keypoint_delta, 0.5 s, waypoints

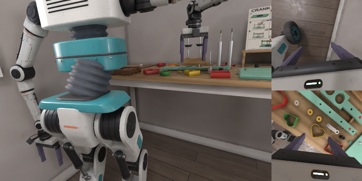R 315 76 862, 1 99 11, 99 0 -11, 103. L -567 628 786, 0 100 0, -95 0 31, 128. Base. Camera 988, -2 26 97, 100 7 0

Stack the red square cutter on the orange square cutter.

R611517432510502514487501435 B500500500
